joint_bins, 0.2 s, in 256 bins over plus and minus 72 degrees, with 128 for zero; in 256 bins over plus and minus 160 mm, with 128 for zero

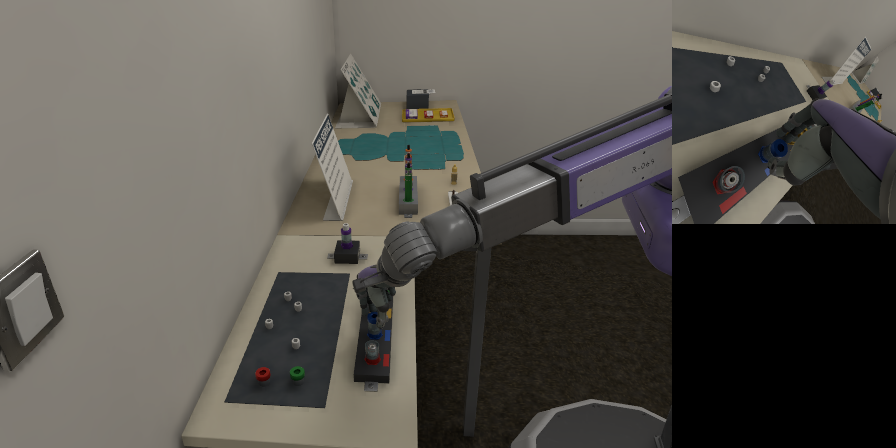R joints -35 78 123 -38 -78 93, 613 266 66, -1 0 -100, 64 -77 0, 33, tips 15 23 122, 24 71 123, 6 71 123, -9 31 73, -18 31 65. Torso joints 697. Base. Camera 423 1030 671, 28 -84 -46, -96 -29 -6

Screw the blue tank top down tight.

132 126 100 133 155 92 90 128 128 128 128 128 128 128 128 128 128 129 129 128 129 130 128 128 128 128
